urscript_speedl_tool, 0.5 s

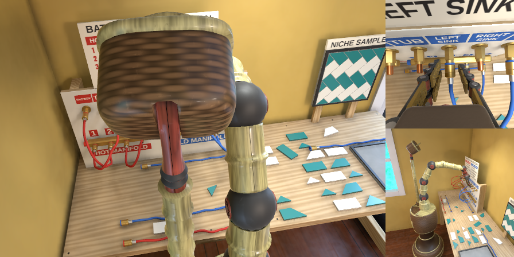R 9 713 1076, -7 92 38, 99 1 16, 38. Base. Camera 1057, -2 62 78, 100 3 0

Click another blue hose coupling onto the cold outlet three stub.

speedl(in_tool([-0.002, 0.001, -0.034, -0.01, 0.02, -0.01]), a=5)
rq_move(181)
set_base([0.000, 0.000, 0.000])
